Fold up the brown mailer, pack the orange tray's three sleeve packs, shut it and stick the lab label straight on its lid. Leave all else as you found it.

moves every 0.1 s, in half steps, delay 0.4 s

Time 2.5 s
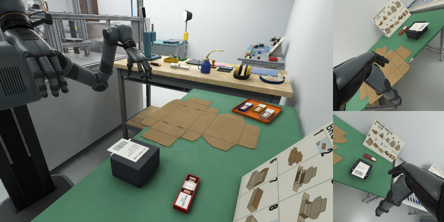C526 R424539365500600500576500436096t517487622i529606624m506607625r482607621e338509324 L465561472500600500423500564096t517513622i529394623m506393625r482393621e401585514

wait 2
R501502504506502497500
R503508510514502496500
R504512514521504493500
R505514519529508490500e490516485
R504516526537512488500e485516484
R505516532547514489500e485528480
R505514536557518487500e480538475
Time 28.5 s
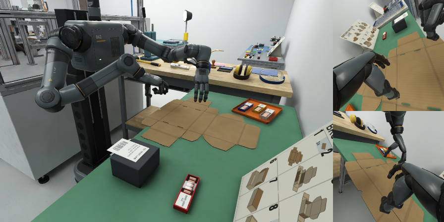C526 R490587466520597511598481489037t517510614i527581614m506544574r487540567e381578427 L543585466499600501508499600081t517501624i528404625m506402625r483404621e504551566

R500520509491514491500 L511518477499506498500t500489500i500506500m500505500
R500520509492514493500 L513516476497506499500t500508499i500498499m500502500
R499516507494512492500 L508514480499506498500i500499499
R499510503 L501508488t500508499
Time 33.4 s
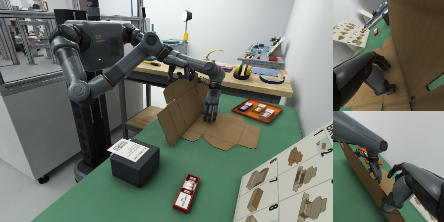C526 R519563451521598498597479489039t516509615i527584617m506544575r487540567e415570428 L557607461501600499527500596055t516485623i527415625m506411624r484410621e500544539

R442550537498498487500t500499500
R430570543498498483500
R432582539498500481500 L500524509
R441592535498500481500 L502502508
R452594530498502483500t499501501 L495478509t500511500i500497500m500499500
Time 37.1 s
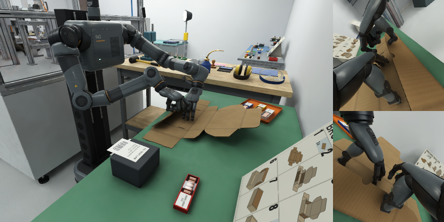C526 R515601449518598489584479449029t517515608i527577609m506544575r487540567e403588453 L534608467501600497538503592096t517511621i529394623m506392624r482393621e500559565

R467500520497500495500t500497502i500502503
R465504519497500495500t501499502i500501502
R468506517t501500502
R484504508499500498500t500502501
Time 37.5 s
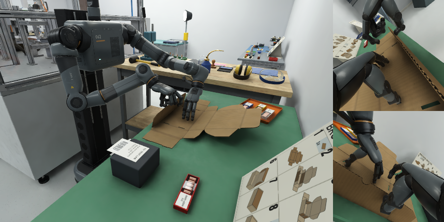C526 R507596454524596485582471450034t517511609i527580611m506544575r487540567e396591454 L534608467501600497538503592096t517511621i529394623m506393625r482393621e500559565

R498504501
hold
Lm500502501
hold
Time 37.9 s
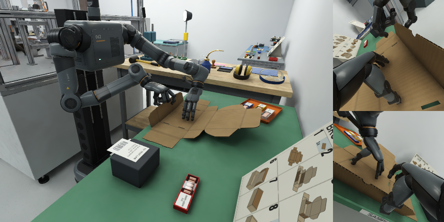C526 R500596458528595484581468451036t517510611i527581613m506544575r487540567e387592456 L534608467501600497538503592096t517511621i529394623m506393625r482393621e500559565

hold
R502502495 Lm500503501
R499502494
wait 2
Lm500503502
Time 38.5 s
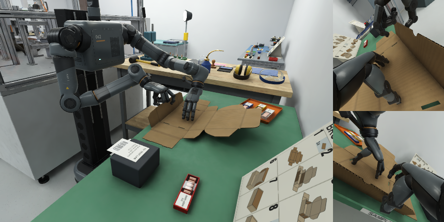C526 R500596458528594483581467451035t517511612i527581613m506544575r487540567e386592456 L534608467501600497538503592096t517511621i529394623m506393624r482393621e500559564

Lt500497501
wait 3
Lm500502502
hold
Lt500496501
hold
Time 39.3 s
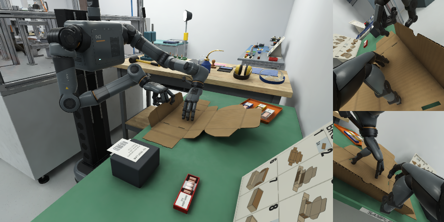C526 R499596458528594483581467451035t517511612i527581613m506544575r487540567e386592456 L534608467501600497538503592096t517511622i529394623m506393624r482393621e500559564

hold
Lt500497500
Lm500502502
hold
Lt500496501
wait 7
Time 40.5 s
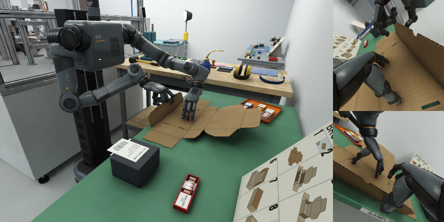C526 R499596458528594483581467451035t517511612i527581613m506544575r487540567e386592456 L534608467501600497538503592096t517511622i529394623m506393625r482393621e500559565

Lm500502501
hold
R508502494501498502500t500501500i500499500
R525500479502496504500t500501499i500499499e520494482
R543500464503494505500t500503497i500497496
R552506460503496507500t501506499i500495499m500500499r500500499
R552512466504498509500t500512500i499490499m500500497r500500497
R548520470505500511500t501518499i499485498
R543524475506500508500t500511499i499492499m500500497r500500497
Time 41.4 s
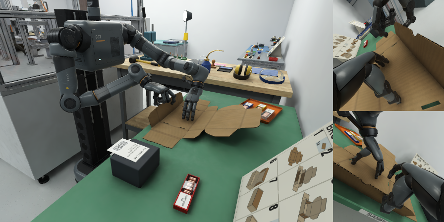C526 R501595456527595484582468452034t517512611i527580613m506544575r487540567e388592454 L534608467501600497538503592096t517511622i529394623m506393624r482393621e500559564

R535526481504500505500t500495497i501507498m500500502r500500502
R525524483502500504500t500490497m500500503 Lt501496501
R514520489t500491497
R508516494t500494499i500502500
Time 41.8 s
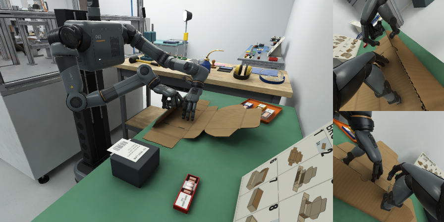C526 R511598449521597488585476453020t517521611i526570611m506544573r487540565e398589452 L534608467501600497538503592096t517511622i529394623m506393624r482393621e500559564

hold
hold
hold
Rt500497499
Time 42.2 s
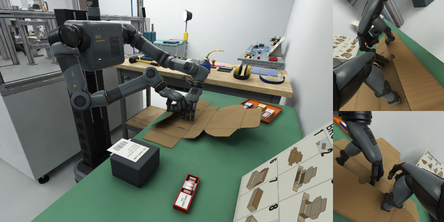C526 R516600447518598490585479452027t517517607i527576609m506544575r487540566e403588451 L534608467501600497538503592096t517511622i529394623m506393624r482393621e500559564

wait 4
Rt500498499
hold
hold
hold
Lm500503502
Rt500498499
hold
hold
Rt500499499
hold
Lt502497501
R499512498t501497500i500501500
R487500504499500498500
R473486513497500495500t500495501i500503501
R463480520496500491500t500496501
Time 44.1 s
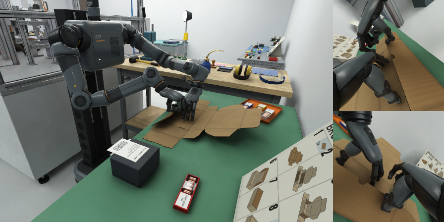C526 R516600447518598490585479452027t517516607i527576609m506544575r487540566e403588451 L534608467501600497538503592096t517511622i529394623m506393625r482393621e500559564

R459482522496500491500t500495502i500503503
R462490518496500491500t500497502e458508500
R467498518497500493500t500497503i500502502 Lt501497500
R467504518497500495500 Lm500502501
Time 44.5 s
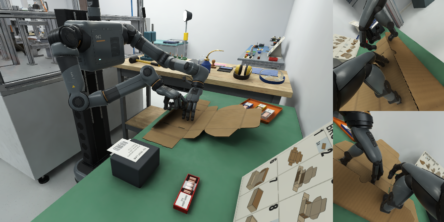C526 R512598449521597489585476453032t517513608i527578609m506544575r487540567e400589452 L534608467501600497539503592096t518511622i529394623m506393625r482393621e500559564

R467506518t500501501i500501501 Lt501497501
R480506510499500498500t500503500i500500501 Lt500497501
hold
hold
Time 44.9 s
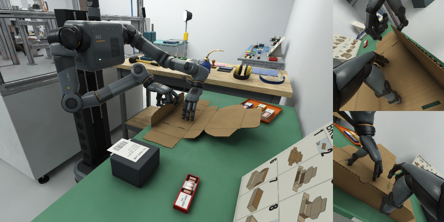C526 R503595454528595485583469454037t517509611i527581612m506544575r487540567e390591453 L534608467501600497539503592096t518511622i529394623m506393625r482393621e500559564

hold
hold
Lm500501502
hold
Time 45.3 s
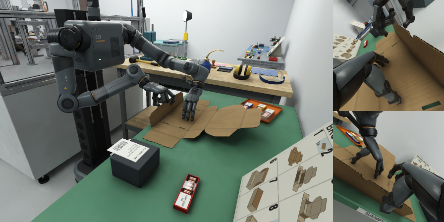C526 R499595456529594484582467454035t518511612i527581613m506544575r487540567e385592454 L534608467501600497539503592096t517511622i529394623m506394624r482393621e500559564

hold
hold
hold
hold
Lm500501501
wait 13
Lt500497500
hold
Lt500497501
hold
Lt500496501
hold
hold
hold
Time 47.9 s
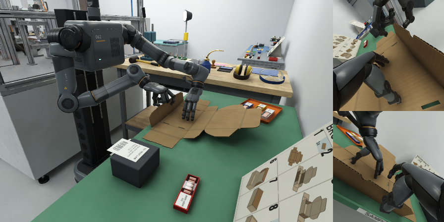C526 R500595456529594484582467454035t518511612i527581613m506544575r487540567e385592454 L534608467501600497538503592096t517511621i529394623m506393624r482393621e500559564

Lt500497501
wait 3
Lt500497500
hold
hold
Lt500496501
hold
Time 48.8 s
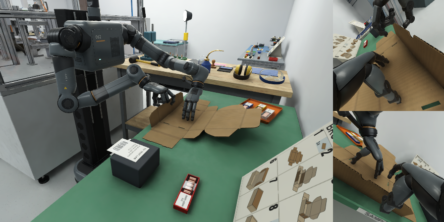C526 R500595456529594484582467454035t518511612i527581613m506544575r487540567e385592454 L534608467501600497538503592096t517511622i529394623m506393624r482393621e500559564

hold
hold
Lt500496501
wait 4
R503476496
R499450494500494500500t499498503i500502503
R491446486498482496500
R482456477498468492500t500497504i500502503
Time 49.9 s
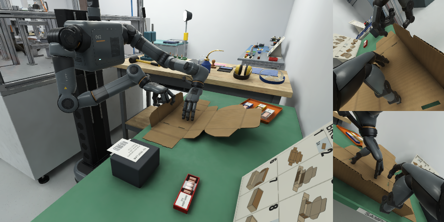C526 R500595456529594484582467454035t518511612i527581613m506544575r487540567e385592454 L534608467501600497538503592096t517511622i529394623m506393624r482393621e500559564

R475468470499456489500t500496506i500504505 Lm500502502
R471480467498450487500t500498503i500502503
R472490465498448486500t500496506i500506507
R473500466498448486500t500497504i500502503
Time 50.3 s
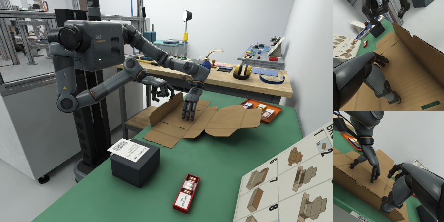C526 R498586454532594487586465462038t517509614i527583616m506544575r487540567e386591451 L534608467501600497538503592096t517510622i529394623m506393624r482393621e500559564

R475512467498452487500t500494504i500505503
R481524469499460489500i500503501
R492542475501476493500
R505558482501490497500
